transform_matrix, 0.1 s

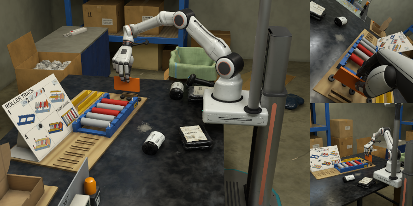R 652 -204 146, 0 3 -100, 17 98 3, 1, tips 21 55 176, 34 76 178, 9 77 178, -14 59 82, -30 59 74. Base. Camera 207 1901 977, 12 -90 -42, -99 -13 0
matrix: -0.985 0.173 0.001 0.652 0.173 0.984 0.028 -0.204 0.004 0.028 -1.000 0.146; gripper: 0.001; thumb: 0.021 0.055 0.176; index: 0.034 0.076 0.178; middle: 0.009 0.077 0.178; ring: -0.014 0.059 0.082; little: -0.030 0.059 0.074
base: 0.000 0.000 0.000

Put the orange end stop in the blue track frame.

matrix: -0.985 0.173 0.005 0.667 0.173 0.983 0.056 -0.160 0.005 0.056 -0.998 0.153; gripper: 0.000; thumb: 0.023 0.073 0.170; index: 0.032 0.067 0.174; middle: 0.008 0.068 0.173; ring: -0.015 0.059 0.080; little: -0.030 0.059 0.072
